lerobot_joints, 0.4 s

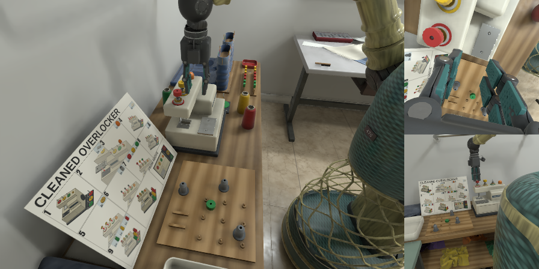R joints 146 3 25 84 -18 -67 122, 799 -38 276, 0 0 -100, -100 9 -1, 41. Torso joints 469. Base. Camera 750 582 617, 4 -75 -66, -100 -5 0
{"j1.pos": 146.3, "j2.pos": 2.9, "j3.pos": 25.1, "j4.pos": 83.7, "j5.pos": -17.6, "j6.pos": -66.9, "j7.pos": 122.1, "grip.pos": 36, "t1.pos": 469.4, "forward.pos": 0.0, "left.pos": 0.0, "turn_left.pos": 0.0}

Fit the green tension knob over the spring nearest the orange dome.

{"j1.pos": 146.2, "j2.pos": -0.2, "j3.pos": 32.2, "j4.pos": 87.3, "j5.pos": -18.9, "j6.pos": -64.3, "j7.pos": 115.5, "grip.pos": 36, "t1.pos": 468.9, "forward.pos": 0.0, "left.pos": 0.0, "turn_left.pos": 0.0}
